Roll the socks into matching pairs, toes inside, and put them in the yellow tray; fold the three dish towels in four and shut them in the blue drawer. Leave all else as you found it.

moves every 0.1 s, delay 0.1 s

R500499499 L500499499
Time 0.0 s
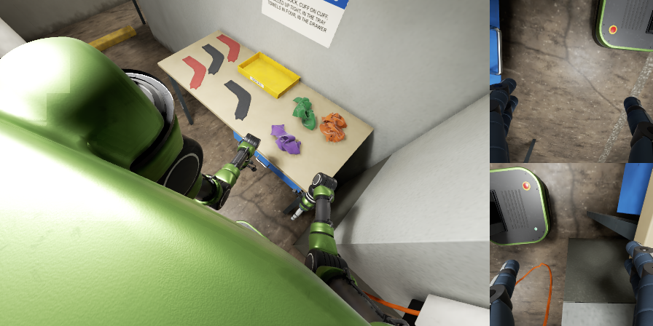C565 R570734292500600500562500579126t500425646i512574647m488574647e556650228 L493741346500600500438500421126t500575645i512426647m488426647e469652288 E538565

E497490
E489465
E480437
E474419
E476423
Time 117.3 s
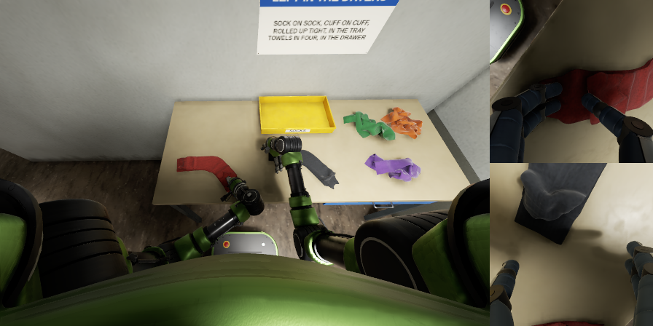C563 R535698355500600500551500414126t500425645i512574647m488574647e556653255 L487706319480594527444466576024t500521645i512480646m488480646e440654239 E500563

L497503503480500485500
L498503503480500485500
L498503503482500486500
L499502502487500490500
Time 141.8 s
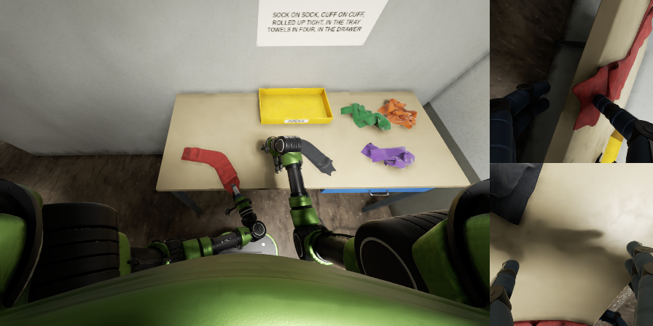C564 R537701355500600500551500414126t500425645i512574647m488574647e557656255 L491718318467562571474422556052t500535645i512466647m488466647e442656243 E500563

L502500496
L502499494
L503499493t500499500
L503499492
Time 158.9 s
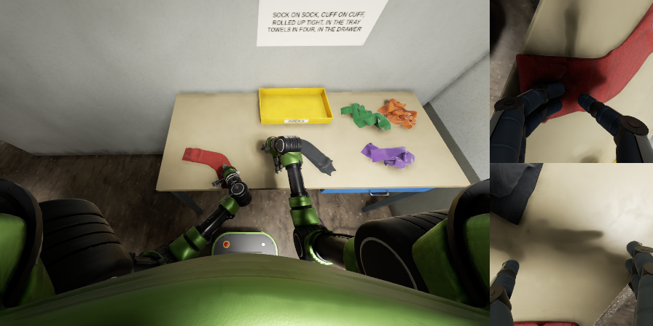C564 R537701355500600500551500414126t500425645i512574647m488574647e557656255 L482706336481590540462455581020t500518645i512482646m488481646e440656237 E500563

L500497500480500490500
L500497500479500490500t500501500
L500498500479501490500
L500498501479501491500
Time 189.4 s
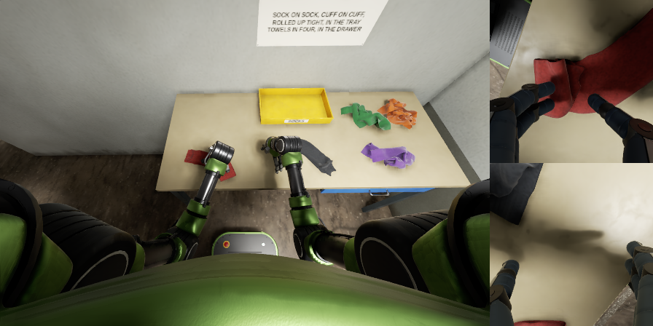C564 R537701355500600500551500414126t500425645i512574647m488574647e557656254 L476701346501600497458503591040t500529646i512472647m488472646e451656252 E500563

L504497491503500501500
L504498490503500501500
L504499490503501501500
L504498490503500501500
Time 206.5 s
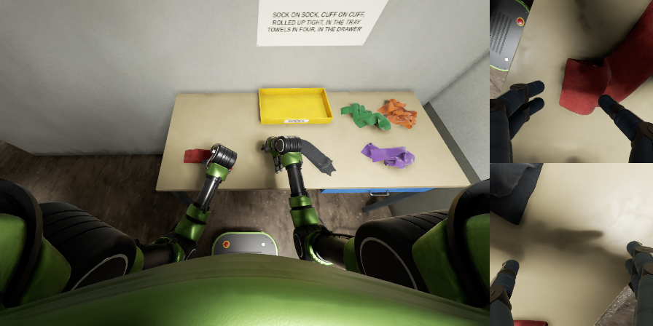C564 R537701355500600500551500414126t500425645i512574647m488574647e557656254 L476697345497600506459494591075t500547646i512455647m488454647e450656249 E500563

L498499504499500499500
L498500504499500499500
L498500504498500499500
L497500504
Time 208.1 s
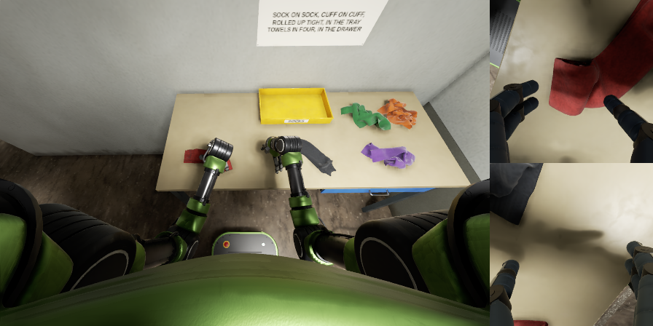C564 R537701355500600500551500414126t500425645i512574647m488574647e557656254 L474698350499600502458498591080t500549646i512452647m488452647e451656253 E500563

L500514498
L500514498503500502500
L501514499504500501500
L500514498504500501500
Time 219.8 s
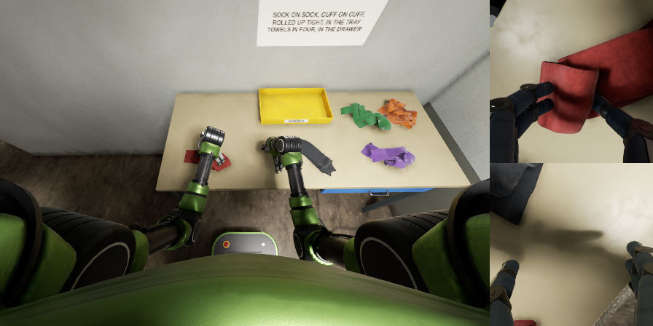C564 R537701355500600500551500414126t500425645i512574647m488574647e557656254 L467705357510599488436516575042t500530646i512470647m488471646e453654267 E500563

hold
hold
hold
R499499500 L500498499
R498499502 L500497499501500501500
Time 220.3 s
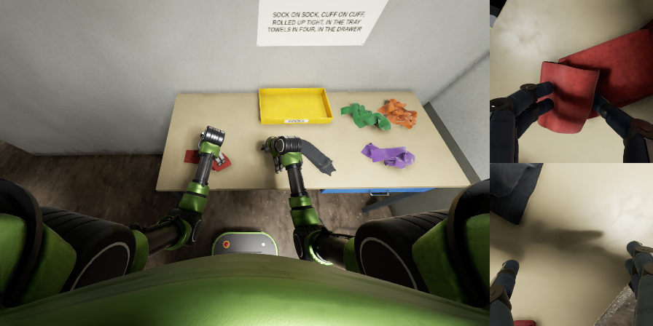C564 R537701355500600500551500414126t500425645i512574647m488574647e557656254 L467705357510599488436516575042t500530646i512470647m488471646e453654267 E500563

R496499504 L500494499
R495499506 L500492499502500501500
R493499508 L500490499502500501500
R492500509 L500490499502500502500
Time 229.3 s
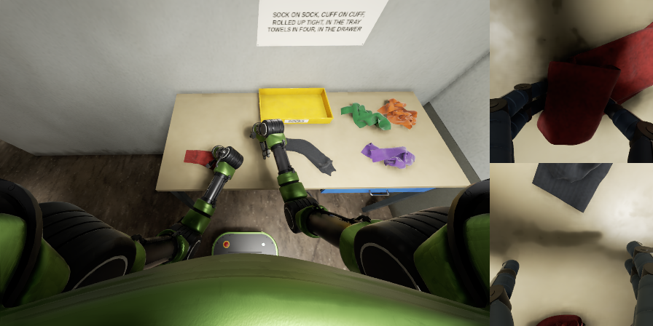C564 R522701375500600500551500414126t500425645i512574647m488574647e551651275 L473709353488598513436482575059t500540646i512465647m488463647e453656254 E500563

L502500497502500501500t500495500i500505500m500505500
L502499496502500502500t500495500i500505500m500505500
L502499496502500502500t500495500i500505500m500505500
L503499496502500502500t500494500i500505500m500505500
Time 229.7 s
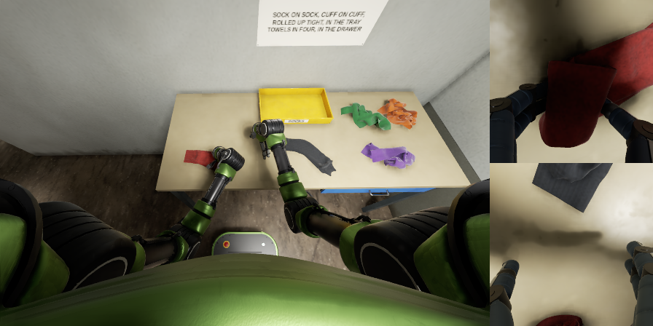C564 R522701375500600500551500414126t500425645i512574647m488574647e551651275 L473709352487598515436480574048t500534646i512470647m488468647e453656254 E500563

L503500496502500502500t500494500i500505500m500506500
L502500496502500502500t500494500i500505500m500506500
L502500496502500502500t500494500i500505500m500506500
L502500496502500502500t500494500i500505500m500506500
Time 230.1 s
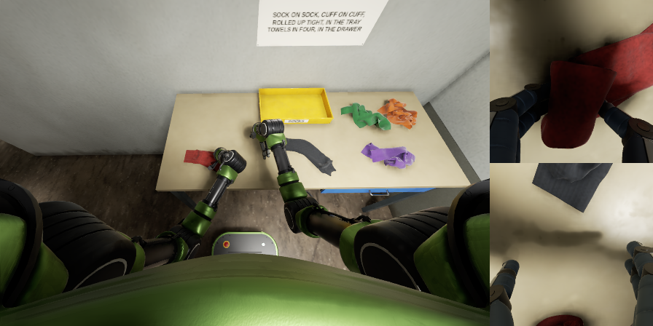C564 R522701375500600500551500414126t500425645i512574647m488574647e551651275 L474709351485597517437477574036t500528646i512475647m488474647e452656253 E500563

L503500496503500502500t500494500i500505500m500506500
L503500496t500494500i500505500m500506500
L503500496502500501500t500494500i500505500m500506500
L502500497502500501500t500494500i500505500m500506500
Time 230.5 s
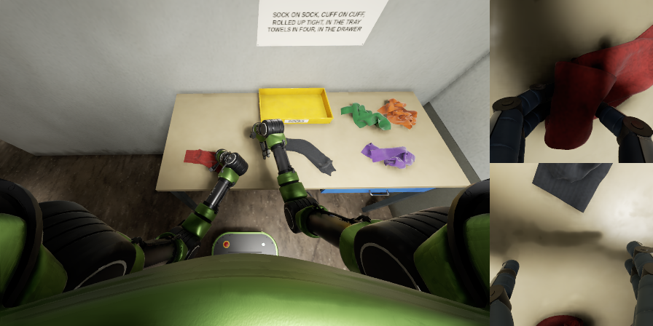C564 R522701375500600500551500414126t500425645i512574647m488574647e551651275 L475709350483597520437474573023t500521646i512481647m488480647e452656252 E500563

L503500497502500502500t500493500i500506500m500506500
L503500496503500503500t500493499i500506499m500506499
L503499496505500504500t500493499i500506499m500507499
L503499496506500505500t500493499i500506499m500507499
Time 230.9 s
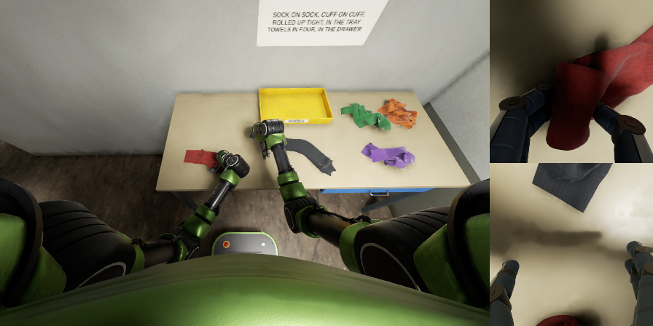C564 R522701375500600500551500414126t500425645i512574647m488574647e551651275 L476709350480595523438470572011t500515646i512486647m488486647e452656251 E500563

L503499496506500505500t500498500i500506500
L503500496506500505500t500498499m500507500
L502500496505500504500i500507499m500507499
L502500497504500503500i500508499m500508499
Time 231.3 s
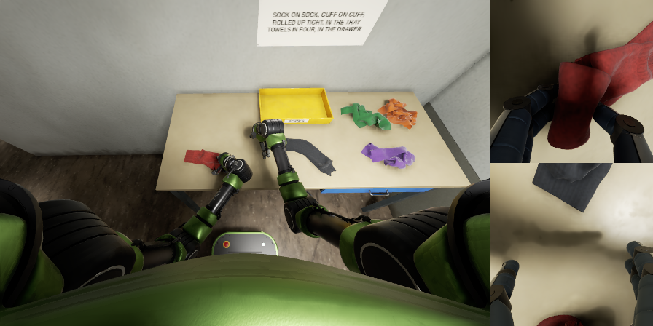C564 R522701375500600500551500414126t500425645i512574647m488574647e551651275 L476709349476593528439463570010t500516647i512488648m488489648e452656250 E500563

Li500508499m500509499
Li500508499
Li500506498m500508498
Lt500486495i500510495m500510495
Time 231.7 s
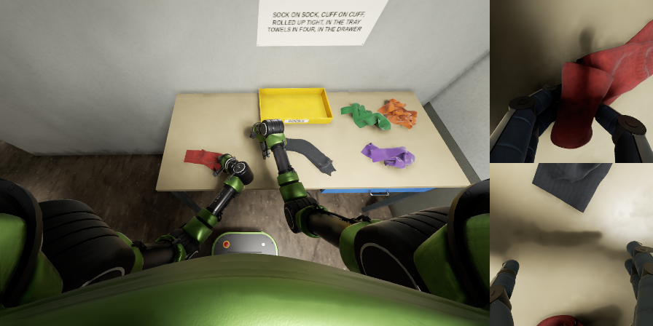C564 R522701375500600500551500414126t500425645i512574647m488574647e551651275 L477709349474592531440460569009t500518647i512492649m488493649e451656249 E500563

L500499499t500477490i500517492m500517491
Lt500471485i500521489m500521488
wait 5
L499499500499500499500t500474487i500520490m500519490
L498499501497500497500t500490495i500503497m500502497
L498499501495500496500t500518500i500475501m500480501
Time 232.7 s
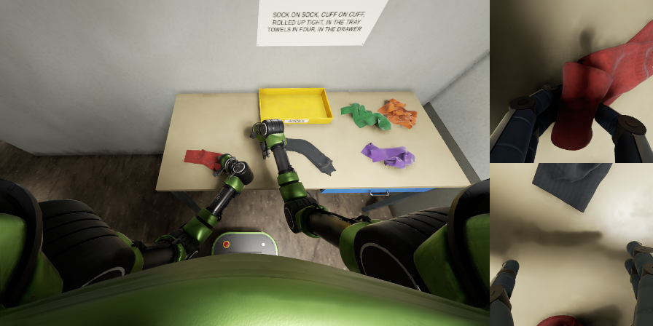C564 R522701375500600500551500414126t500425645i512574647m488574647e551651275 L476709349474592530440460570006t500516646i512493648m488494648e451656249 E500563

L497499502494500495500t500536500i500459500m500456500
L497499502494500495500t500538500i500460500m500455499
L497499502494500495500i500472499m500468498
L497503501494500495500t500510499i500474497m500474497
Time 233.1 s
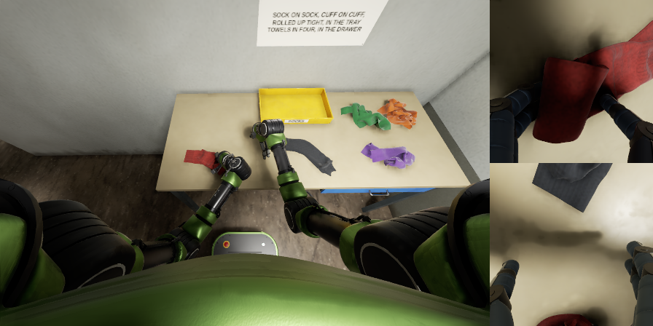C564 R522701375500600500551500414126t500425645i512574647m488574647e551651275 L476708350479595525438468572069t500549647i512462648m488462648e452656250 E500563

L497504501494500495500t500502499i500477496m500479496
L498504501495500496500i500479497m500481497
L498504501496500497500i500483497m500485498
L498503501
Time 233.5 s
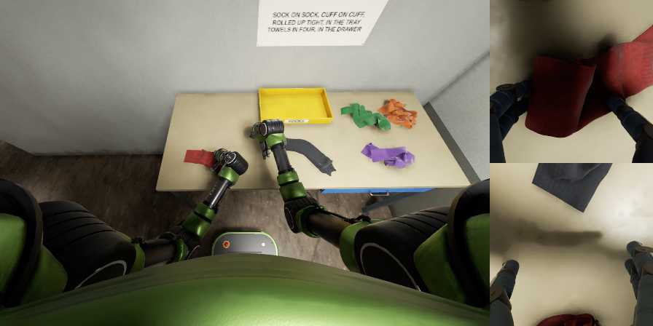C564 R522701375500600500551500414126t500425645i512574647m488574647e551651276 L475708350485597518437476574093t500554645i512444645m488443645e452656252 E500563

L497503501498500499500i500492499m500495500
L497502501498500499500i500498500m500498500
L497502501498500499500i500502501m500500501
L497502501498500499500i500507502m500502501
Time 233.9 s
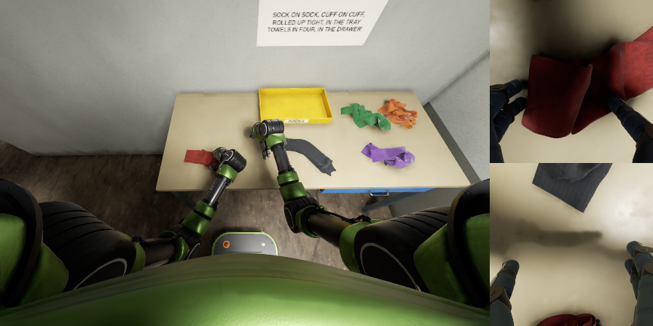C564 R522701375500600500551500414126t500425645i512574647m488574647e551651276 L475708351487598515436480574100t500554645i512435644m488438644e453656253 E500563

L497501501499500498500i500510502m500504501
L497501502499500498500i500510502m500507502
L497501502499500498500i500509502m500508502
L497501502498500499500i500507501m500508502
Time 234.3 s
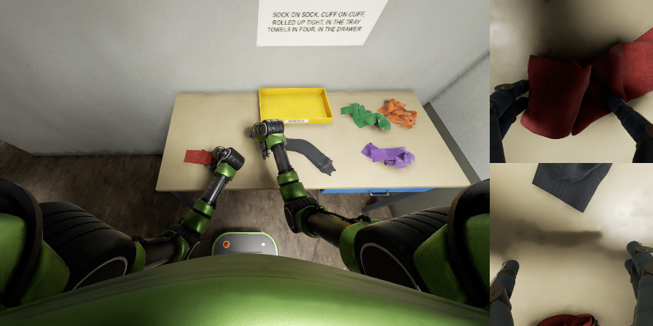C564 R522701375500600500551500414126t500425645i512574647m488574647e551651275 L474709352489599513436483575094t500554645i512444646m488441646e452656254 E500563

L497501502498500499500i500506501m500507501
L497500502498500499500i500504500m500506501
L497500502498500498500i500499500m500505501
L498500502
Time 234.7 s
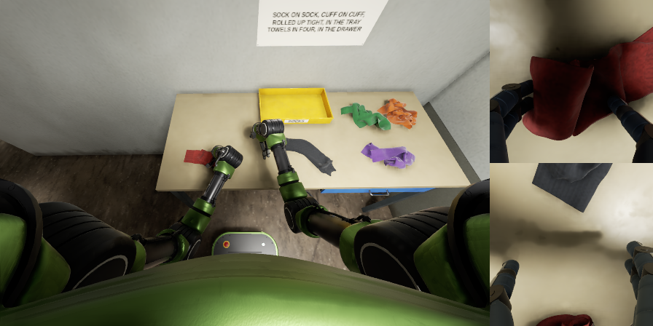C564 R522701375500600500551500414126t500425645i512574647m488574647e551651275 L473709352491599511435486575087t500554645i512450647m488448647e453656255 E500563

L498500502m500501500
L498499501499500499500m500499499
L498499501i500499500m500498499
hold
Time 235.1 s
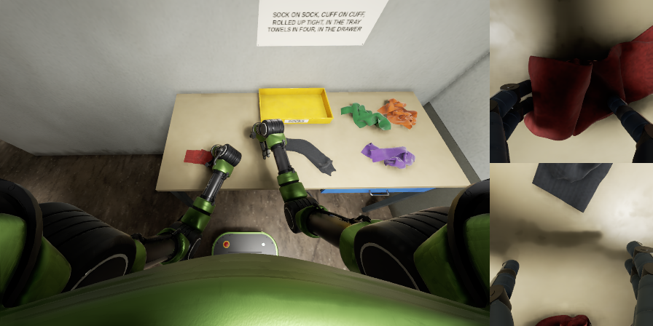C564 R522701375500600500551500414126t500425645i512574647m488574647e551651275 L472709353492599509435488575088t500554645i512448647m488449647e453656256 E500563

L498500501
L498500501499500499500
hold
L499499501
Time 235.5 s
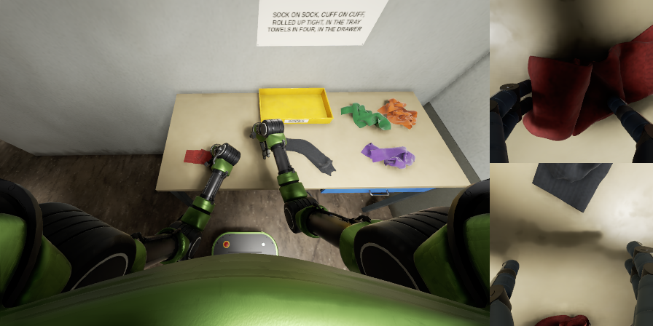C564 R522701375500600500551500414126t500425645i512574647m488574647e551651275 L472709354493599508435489575089t500554645i512448647m488448646e453656256 E500563

L499499501
hold
L499499501499500499500
L498499501
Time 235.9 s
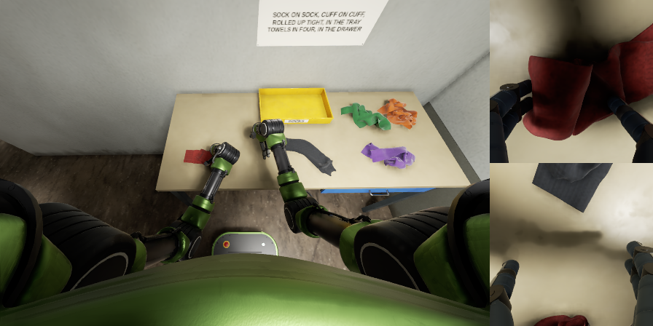C564 R522701375500600500551500414126t500425645i512574647m488574647e551651275 L472709354493599508435490575089t500554645i512448647m488448646e453656257 E500563

hold
hold
hold
hold
L500494499499500499500
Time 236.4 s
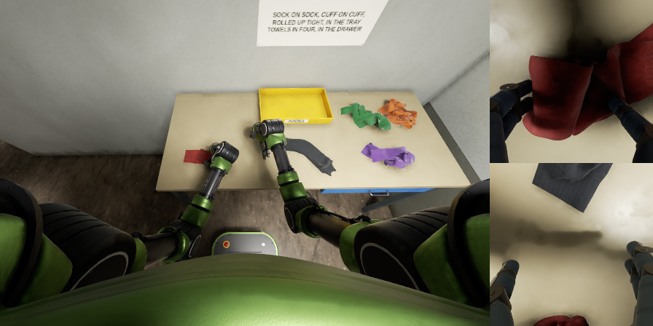C564 R522701375500600500551500414126t500425645i512574647m488574647e551651275 L471709354494600507435491575089t500554645i512448647m488448646e453656257 E500563

L500489499
L500484500498500499500
L500482500498500499500
L500481500498500498500
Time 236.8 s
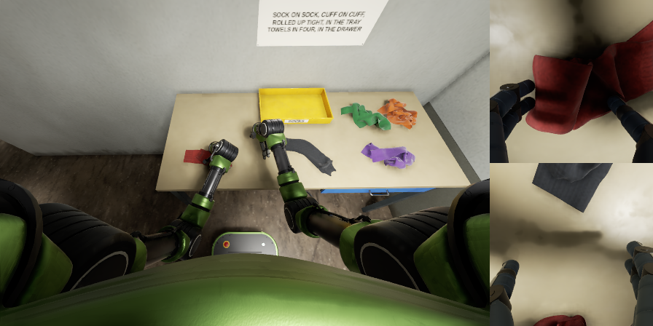C564 R522701375500600500551500414126t500425645i512574647m488574647e551651275 L471706355495600506435493576089t500554645i512448647m488448646e453655258 E500563

L500481499
L499481499498500498500
L499481499
L500481499498500498500
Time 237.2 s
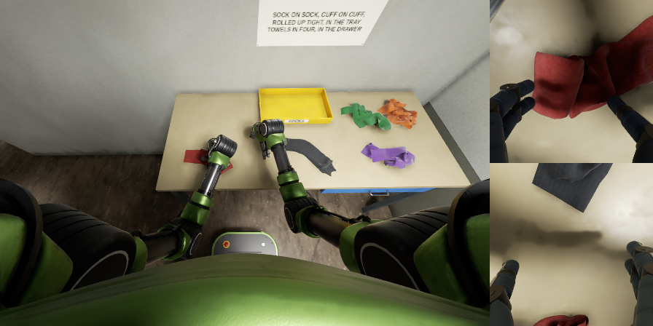C564 R522701375500600500551500414126t500425645i512574647m488574647e551651275 L471700355497600504435495576089t500554645i512448647m488448646e453655259 E500563

L500482499
L500487499
hold
hold
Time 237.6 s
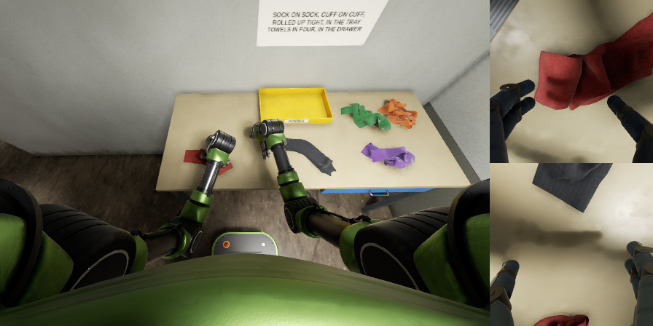C564 R522701375500600500551500414126t500425645i512574647m488574647e551651275 L471695354498600502435497576089t500554645i512448647m488448646e454655260 E500563

hold
hold
L495499501500497500500t500495500i500504500m500505500
L489499502499494499500t500494500
L481499505499488499500t500494500i500505500m500505500
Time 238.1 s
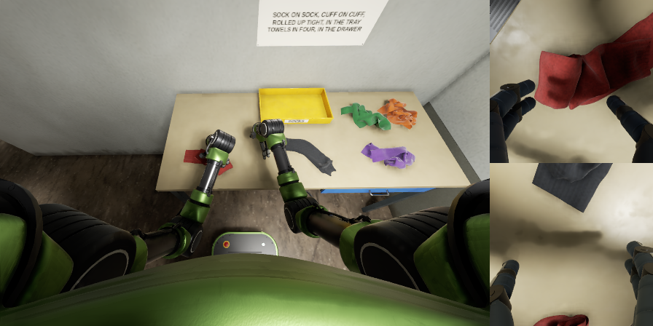C564 R522701375500600500551500414126t500425645i512574647m488574647e551651275 L471695355498600502434497575085t500552645i512449647m488450646e454655260 E500563

L475500506499484499500t500494500i500505500m500505500
L470501507499481499500i500505500m500505500
L467501508500479499500t500498500i500501500m500501500
L467501508500477499500t500493500i500505500m500505500
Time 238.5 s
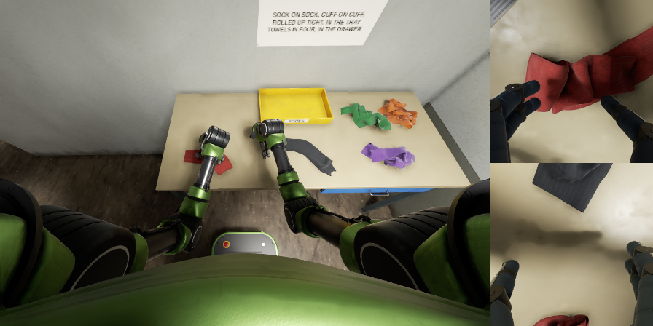C564 R522701375500600500551500414126t500425645i512574647m488574647e551651275 L463695357500600500422499563073t500545645i512455647m488455646e454655263 E500563

L468501509500477499500t500499500i500502500m500501500
L470502508499476498500m500501500
L471503508499477498500
L472503508499476498500
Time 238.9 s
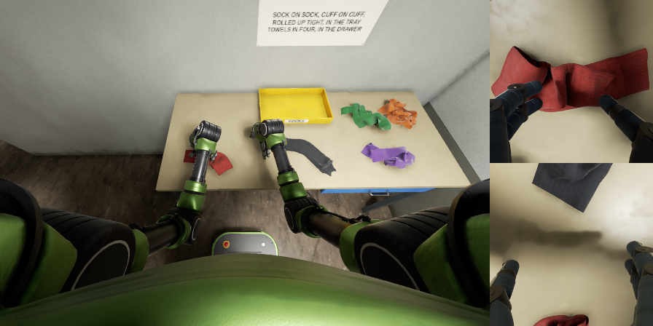C563 R518698375500600500551500414126t500425645i512574647m488574647e547648276 L449693359502600500409501541069t500543645i512457647m488457646e449651267 E500563

L474504508499477499500
L475504508499477499500
L477504507499477499500
L478505508500481499500
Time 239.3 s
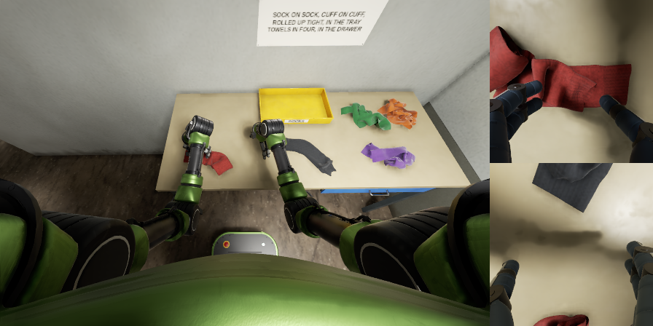C563 R518698375500600500551500414126t500425645i512574647m488574647e547648275 L441695362503600500402503518070t500544645i512457647m488457646e447649273 E500563

L479507507500485499500
L480510508500491500500
L482513507
L487514506500498500500
